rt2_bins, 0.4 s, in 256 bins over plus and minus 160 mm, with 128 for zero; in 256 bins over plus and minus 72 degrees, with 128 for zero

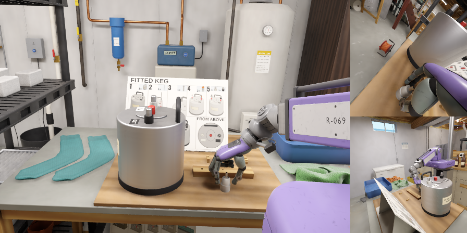R 510 216 47, 0 0 -100, 3 100 0, 35, tips 15 22 122, 23 73 123, 7 72 123, -9 32 79, -18 32 70. Base. Camera -218 324 490, 94 7 -32, 8 -100 3

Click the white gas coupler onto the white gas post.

0 128 128 128 128 128 127 186 128 132 128 128 123 128 128 122 128 128 128 128 128 128 128 128 128 128
